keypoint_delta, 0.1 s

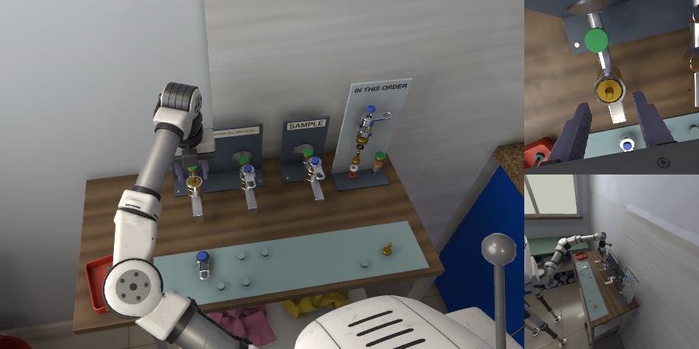R -138 785 659, 1 100 0, 98 -1 18, 46. Base. Camera 924, 2 76 64, 100 -3 0

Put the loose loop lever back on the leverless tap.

R505504463 B500500500
